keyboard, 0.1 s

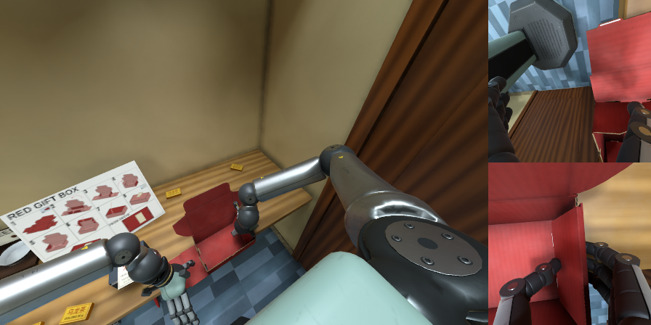R -2 731 380, -7 95 30, 84 -11 53, 24, tips 0 -20 142, 23 22 145, 0 21 145, -23 21 145. L -179 712 146, 34 94 -5, -20 12 97, 126, tips 0 89 136, 23 -88 137, 0 -88 138, -23 -88 138. Base. Camera 1548, 0 66 75, 100 0 0

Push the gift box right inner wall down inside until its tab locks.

R> x15 L> a8 w12 i2 q3 l1 thumb 0 3 -3 index 0 -4 -3 middle 0 -4 -2 ring 0 -4 -2
